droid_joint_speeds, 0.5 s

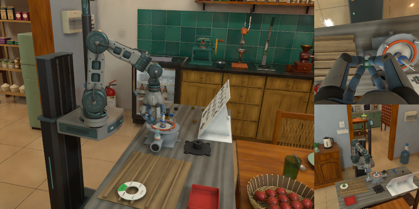R joints 55 -85 -3 127 1 56 -15, 401 2 165, 0 0 -100, 72 69 0, 20, tips 0 -19 157, 19 0 156, 0 20 156, -19 0 156. Torso joints 582. Base. Camera 816 -1187 705, -30 89 -34, 94 33 3

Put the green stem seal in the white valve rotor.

[-0.21, -0.29, 0.33, -0.52, 0.01, 0.19, 0.50, 0.97, 0.000, 0.000, 0.000, 0.000, 0.000, 0.000, 0.000, 0.000, 0.000, 0.000, 0.000, 0.000, -0.001, 0.000, 0.000, 0.000]
